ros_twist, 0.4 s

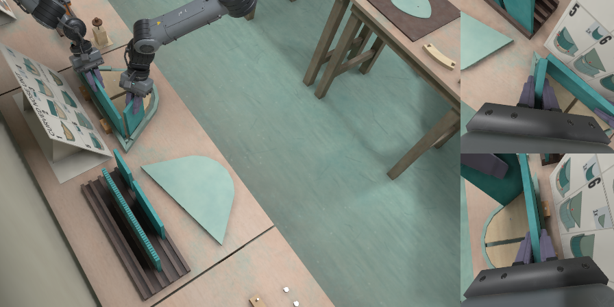R 457 -47 127, 35 36 -87, 72 -70 0, 16. L 523 99 142, 41 -10 -91, -24 -97 0, 16. Base. Camera 1258 460 1295, -49 -1 -87, -20 98 10

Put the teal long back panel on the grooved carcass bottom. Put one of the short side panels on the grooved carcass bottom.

right_twist: {linear: {x: 0.000, y: 0.001, z: 0.001}, angular: {x: 0.00, y: 0.01, z: 0.00}}
right_gripper: {position: 0.032}
left_twist: {linear: {x: 0.009, y: -0.001, z: -0.030}, angular: {x: 0.00, y: 0.00, z: 0.00}}
left_gripper: {position: 0.032}
cmd_vel: {linear: {x: 0.000, y: 0.000}, angular: {z: 0.000}}
